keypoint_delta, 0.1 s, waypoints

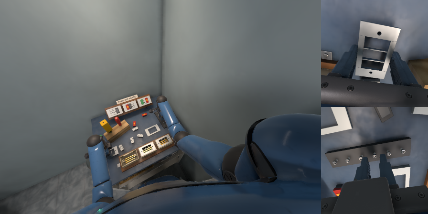R 9 793 522, 0 100 0, 48 0 -88, 22. L -370 814 231, 0 100 0, -46 0 89, 62. Base. Camera 851, 0 78 63, 100 0 0

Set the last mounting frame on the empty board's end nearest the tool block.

R501499500502500495497500503 L554462487506500492498500510 B500500500
